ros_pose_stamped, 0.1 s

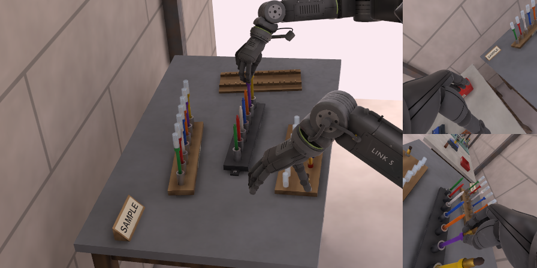R 550 -262 947, 15 6 -99, 44 89 12, 1, tips 11 35 104, 20 48 105, 5 50 106, -9 36 47, -19 35 43. L 363 437 1117, 0 0 -100, -100 0 0, 81, tips 13 10 103, 18 -89 104, 3 -90 105, -11 -90 102, -24 -88 86. Base. Camera 217 1435 1929, 23 -80 -56, -97 -22 -9
right_pose: {position: {x: 0.5504, y: -0.2615, z: 0.9470}, orientation: {x: 0.228, y: 0.970, z: 0.047, w: 0.065}}
right_gripper: {position: 0.0013}
right_thumb: {thumb_x: 0.0107, thumb_y: 0.0355, thumb_z: 0.1040}
right_index: {index_x: 0.0201, index_y: 0.0484, index_z: 0.1053}
right_middle: {middle_x: 0.0054, middle_y: 0.0503, middle_z: 0.1063}
right_ring: {ring_x: -0.0090, ring_y: 0.0358, ring_z: 0.0473}
right_little: {little_x: -0.0188, little_y: 0.0350, little_z: 0.0432}
left_pose: {position: {x: 0.3630, y: 0.4369, z: 1.1173}, orientation: {x: 0.707, y: -0.707, z: 0.000, w: 0.001}}
left_gripper: {position: 0.0806}
left_thumb: {thumb_x: 0.0126, thumb_y: 0.0104, thumb_z: 0.1033}
left_index: {index_x: 0.0177, index_y: -0.0891, index_z: 0.1042}
left_middle: {middle_x: 0.0034, middle_y: -0.0896, middle_z: 0.1052}
left_ring: {ring_x: -0.0105, ring_y: -0.0901, ring_z: 0.1021}
left_little: {little_x: -0.0236, little_y: -0.0879, little_z: 0.0857}
base: {forward: 0.0000, left: 0.0000, turn_left: 0.000}

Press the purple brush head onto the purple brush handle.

right_pose: {position: {x: 0.5502, y: -0.2612, z: 0.9463}, orientation: {x: 0.227, y: 0.971, z: 0.046, w: 0.064}}
right_gripper: {position: 0.0000}
right_thumb: {thumb_x: 0.0117, thumb_y: 0.0405, thumb_z: 0.1020}
right_index: {index_x: 0.0191, index_y: 0.0454, index_z: 0.1043}
right_middle: {middle_x: 0.0054, middle_y: 0.0463, middle_z: 0.1043}
right_ring: {ring_x: -0.0082, ring_y: 0.0355, ring_z: 0.0473}
right_little: {little_x: -0.0185, little_y: 0.0350, little_z: 0.0431}
left_pose: {position: {x: 0.3631, y: 0.4368, z: 1.1171}, orientation: {x: 0.707, y: -0.707, z: 0.000, w: 0.001}}
base: {forward: 0.0000, left: -0.0001, turn_left: 0.000}
